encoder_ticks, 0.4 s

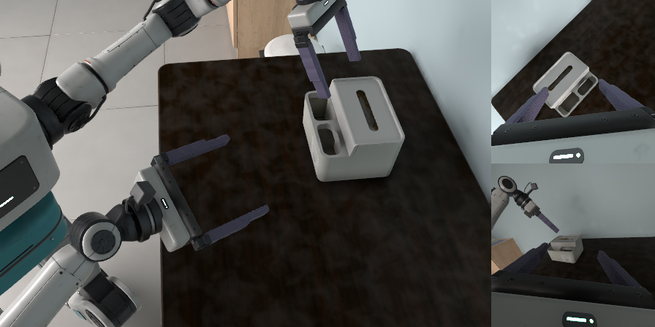R joints 87 1 -74 92 -127 31 -124, 450 306 231, 28 94 -17, 87 -33 -37, 128. L joints -21 103 57 65 93 -98 -10, 439 643 231, 48 4 -88, 9 -100 0, 128. Torso joints 130. Camera 781 -114 907, -39 51 -77, 79 62 1
3038,2058,1205,3097,601,2399,635,128,1804,3221,2692,2786,3102,929,1932,128,130

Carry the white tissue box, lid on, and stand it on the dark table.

3037,2058,1206,3098,600,2400,636,128,1816,3221,2696,2794,3102,910,1940,128,130
